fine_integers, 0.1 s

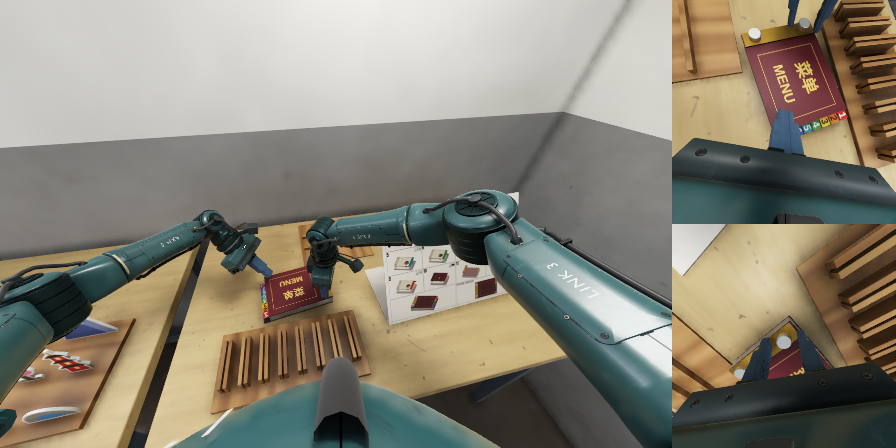R 487 35 50, 0 0 -100, -99 13 0, 36. L 524 210 67, -10 -59 -80, -98 17 -1, 0. Base. Head 1 40. Camera 114 1 602, 76 1 -64, 2 -100 0
48656,3455,5037,20714,-23563,42,3597,52414,21006,6652,16654,-19877,5635,0,0,0,0,151,7005

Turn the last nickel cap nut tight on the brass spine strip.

48683,3457,5034,25852,-17889,-46,3597,52418,21013,6649,16655,-19878,5636,12,-6,-10,-2,158,7005
